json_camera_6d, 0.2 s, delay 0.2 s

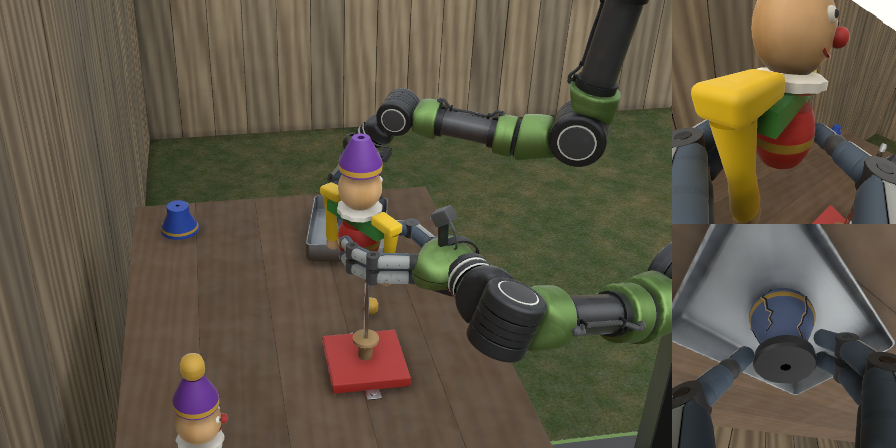R 27 -34 1833, -20 93 30, 71 35 -61, 55, tips 0 -37 146, 12 35 147, -12 36 147. L 35 20 1158, -87 -26 42, 49 -45 74, 47, tips 0 33 145, 12 -32 146, -12 -32 146. Base. Camera 991, 0 -85 -52
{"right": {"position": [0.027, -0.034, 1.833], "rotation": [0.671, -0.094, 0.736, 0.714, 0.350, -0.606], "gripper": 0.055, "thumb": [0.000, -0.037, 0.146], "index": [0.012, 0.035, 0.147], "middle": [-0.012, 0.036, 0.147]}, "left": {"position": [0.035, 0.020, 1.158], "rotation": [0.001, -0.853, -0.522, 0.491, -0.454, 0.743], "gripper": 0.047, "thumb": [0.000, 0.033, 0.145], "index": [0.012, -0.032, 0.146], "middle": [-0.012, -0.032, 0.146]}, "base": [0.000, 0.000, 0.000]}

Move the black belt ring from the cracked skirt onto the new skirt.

{"right": {"position": [0.026, -0.043, 1.827], "rotation": [0.680, -0.167, 0.714, 0.715, 0.368, -0.594], "gripper": 0.040, "thumb": [0.000, -0.025, 0.144], "index": [0.012, 0.026, 0.146], "middle": [-0.012, 0.026, 0.146]}, "left": {"position": [0.035, 0.020, 1.158], "rotation": [0.001, -0.853, -0.523, 0.491, -0.455, 0.743], "gripper": 0.032, "thumb": [0.000, 0.013, 0.139], "index": [0.012, -0.015, 0.142], "middle": [-0.012, -0.016, 0.142]}, "base": [0.000, 0.000, 0.000]}
